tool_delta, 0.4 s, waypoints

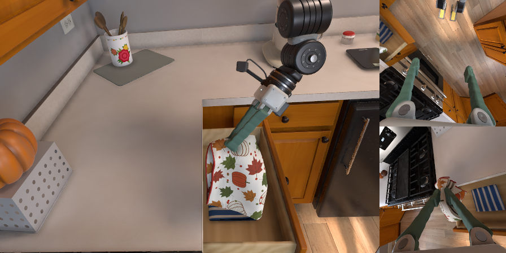R 64 438 495, -65 70 -30, 3 42 91, 8. L 446 349 199, 0 100 0, 68 0 -73, 124. Camera 1561, -5 61 79, 100 8 0

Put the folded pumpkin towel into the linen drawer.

R488500509500500501496 L500500500
